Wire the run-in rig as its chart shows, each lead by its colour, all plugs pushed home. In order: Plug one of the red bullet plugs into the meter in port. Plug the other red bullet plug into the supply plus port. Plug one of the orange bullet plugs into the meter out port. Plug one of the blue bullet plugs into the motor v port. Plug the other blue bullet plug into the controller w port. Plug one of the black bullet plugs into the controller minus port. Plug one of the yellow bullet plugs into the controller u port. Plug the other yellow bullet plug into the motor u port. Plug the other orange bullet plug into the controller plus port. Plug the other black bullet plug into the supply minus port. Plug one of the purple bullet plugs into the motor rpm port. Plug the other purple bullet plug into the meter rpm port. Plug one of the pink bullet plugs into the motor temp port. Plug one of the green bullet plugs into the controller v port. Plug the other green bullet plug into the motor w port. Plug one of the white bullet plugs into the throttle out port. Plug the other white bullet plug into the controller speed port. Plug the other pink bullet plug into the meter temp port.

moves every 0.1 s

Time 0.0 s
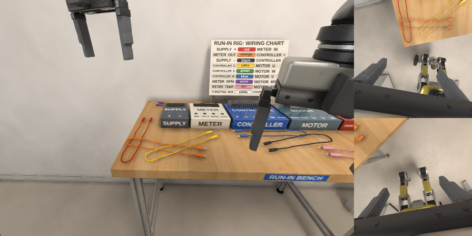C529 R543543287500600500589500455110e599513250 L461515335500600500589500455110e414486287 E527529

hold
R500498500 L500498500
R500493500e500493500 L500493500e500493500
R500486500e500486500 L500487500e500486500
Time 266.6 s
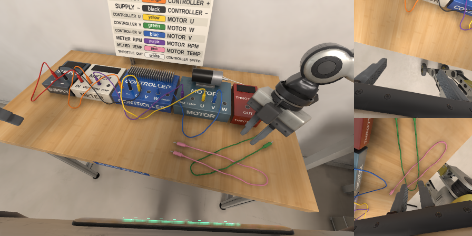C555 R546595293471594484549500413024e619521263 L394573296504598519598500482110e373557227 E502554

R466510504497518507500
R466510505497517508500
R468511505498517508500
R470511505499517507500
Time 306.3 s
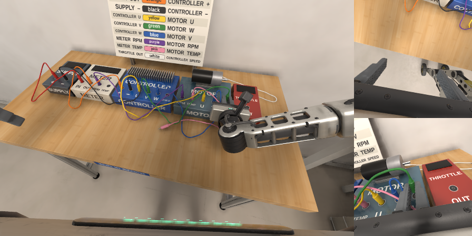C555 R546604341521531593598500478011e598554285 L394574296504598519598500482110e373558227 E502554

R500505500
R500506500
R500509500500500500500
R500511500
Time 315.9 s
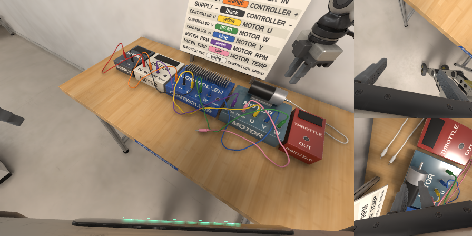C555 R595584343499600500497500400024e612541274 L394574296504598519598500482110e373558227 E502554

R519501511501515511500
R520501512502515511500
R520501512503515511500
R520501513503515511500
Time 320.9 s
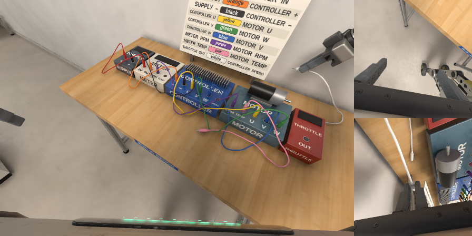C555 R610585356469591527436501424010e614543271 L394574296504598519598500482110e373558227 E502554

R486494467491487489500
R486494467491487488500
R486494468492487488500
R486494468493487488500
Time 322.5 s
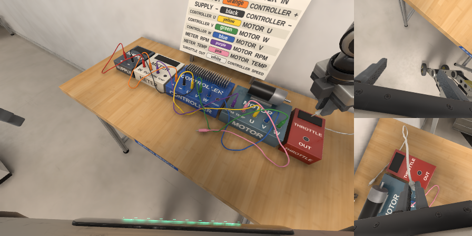C555 R596580306540592502505500400010e624538253 L394574296504598519598500482110e373558227 E502554

R506509476502488485500
R506508478502488486500
R508506486503487486500
R511505496504487486500
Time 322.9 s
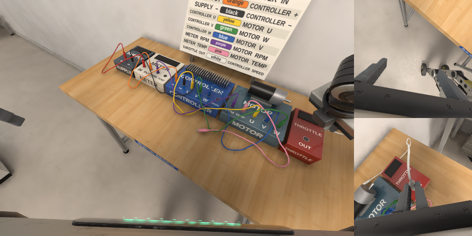C555 R599584296559579516526500404010e626539246 L394574296504598519598500482110e374558227 E502554

R513509508504488487500
R514516517504490489500
R509528514503493492500
R503536506502495495500e498508506
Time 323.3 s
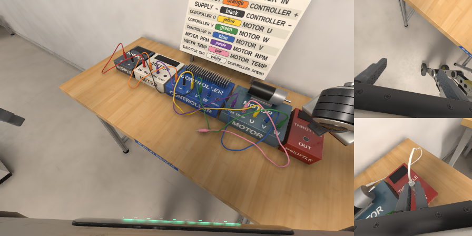C555 R605591301568568529540499408010e626541245 L394574296504598519598500482110e374558227 E502554

R500534501502496497500e497508506
R500524501
R500513500500499500500
R500504500
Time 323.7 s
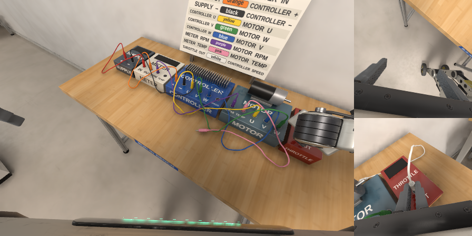C555 R605602301568565533544500410010e625544247 L394574296504598519598500482110e373558227 E502554

hold
hold
R500501500
R501503500
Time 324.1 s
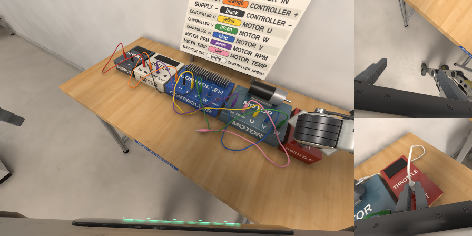C555 R605602301568565533544500410010e625544247 L394574296504598519598500482110e373558227 E502554

R501504500
R501505500
R500506500
R500506500
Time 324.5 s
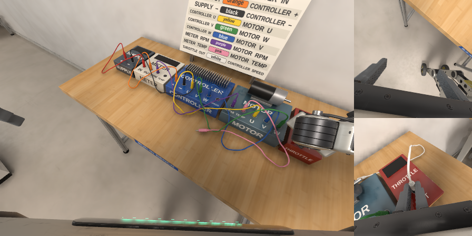C555 R605604301568565533544500410010e625545247 L394574296504598519598500482110e373558227 E502554

R500505500
R500506500
R500507500500500500500
R500507500
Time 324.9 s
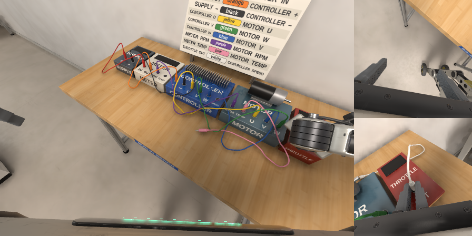C555 R605606301569564533544500410010e625546247 L394574296504598519598500482110e374558227 E502554

R500508500
R500509500
R500510500
R500510500
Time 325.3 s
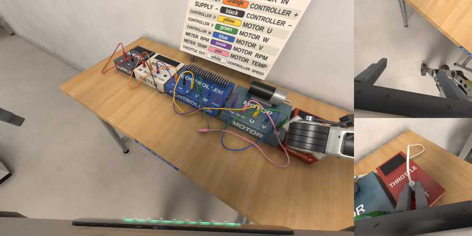C555 R605608301570564533543500410010e625547248 L394574296504598519598500482110e374558227 E502554

R500512500
R500514500
R501501500499500501500
hold
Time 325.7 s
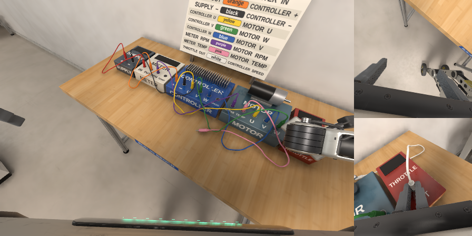C555 R605608301570563534543500410011e624547248 L394574296504598519598500482110e374558227 E502554

R500499500499500502500
hold
hold
hold
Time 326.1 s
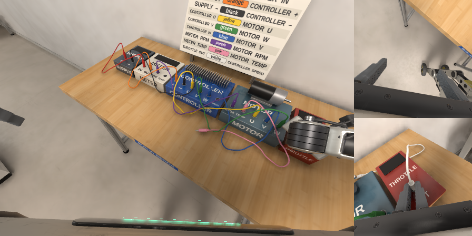C555 R605608301569564533543500410011e624547248 L394574296504598519598500482110e373558227 E502554

R500500499500500500514
hold
hold
R499500500
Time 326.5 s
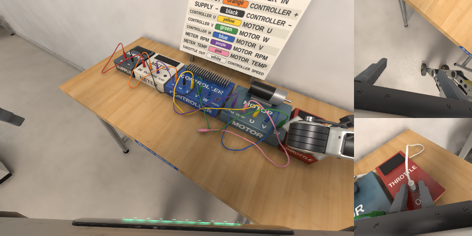C555 R605608301569564533543500410025e625547248 L394574296504598519598500482110e373558227 E502554

R497497499
R492489496
R488480495499501502500
R485472497498503505500
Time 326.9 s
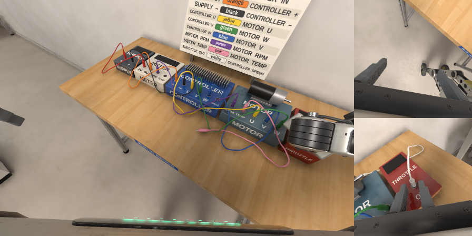C555 R601602300568566532542500409025e625546248 L394574296504598519598500482110e373558227 E502554

R488470501497507507500
R496475508495511510500
R503480513495512513500
R505482515495513514500
